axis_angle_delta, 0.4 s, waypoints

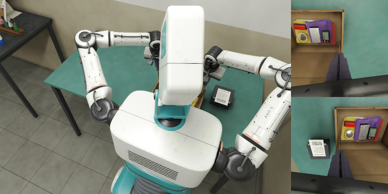R 516 -61 234, 32 1 -95, 14 99 5, 3. L 515 202 234, 32 0 -95, -15 99 -5, 3. Base. Camera -290 -77 1018, 58 26 -77, 42 -91 1

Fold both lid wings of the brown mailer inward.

right position: -1.6 -0.1 -1.2; rotation: 0.00 -1.00 -0.05 5.6; gripper: 0.5
left position: -1.7 0.2 -1.2; rotation: -0.06 -1.00 0.07 5.9; gripper: 0.5
base: 0.0 0.0 0.0
